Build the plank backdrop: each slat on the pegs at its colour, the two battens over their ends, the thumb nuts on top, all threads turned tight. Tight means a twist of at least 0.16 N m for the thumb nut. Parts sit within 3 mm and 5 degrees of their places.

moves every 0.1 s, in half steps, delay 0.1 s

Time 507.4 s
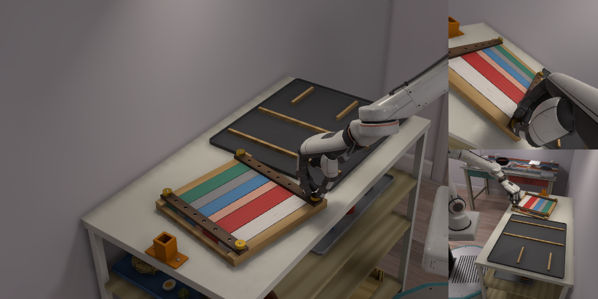C534 R548765598496600503427495568008t521551677i534581678m509580678r486557593l470555584e670658602

R503518501499560498500
R503518501499558498500
R501518502498558496500
R501520502498560496500m500512505
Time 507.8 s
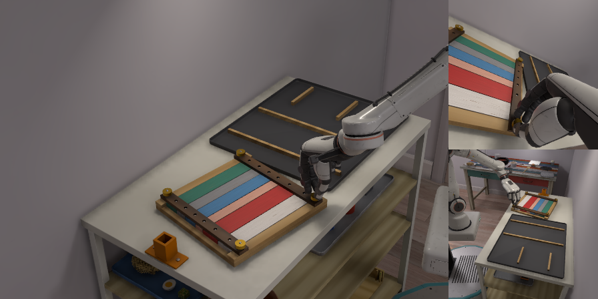C534 R547765598497600504464495593009t521551677i534581678m509582678r486557593l470555584e656658599

R503518501498558496500
R503518501497558497500
R501518502497558499500
R502518504497558499500m500510505
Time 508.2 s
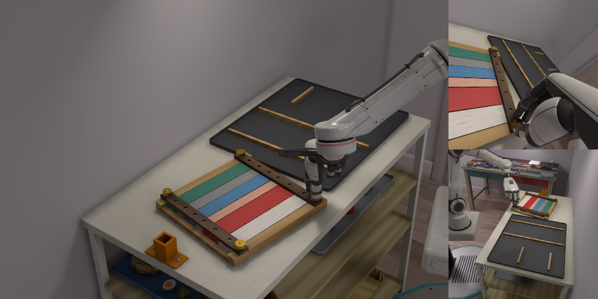C534 R547765598500600504507496600010t521551677i534581678m509583678r486557593l470555584e641660594

R503518501497556499500
R503518501497536499500m500509505
hold
Rm501508505
